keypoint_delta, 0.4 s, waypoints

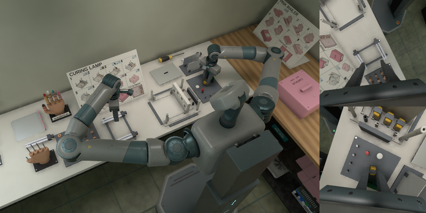R 358 1417 1185, 0 100 0, -70 0 71, 25. L -178 1277 825, 0 100 0, 13 0 -99, 60. Base. Camera 1464, 3 82 57, 100 -4 0

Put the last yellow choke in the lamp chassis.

R470460470482500518518500482 L500500500 B499500500
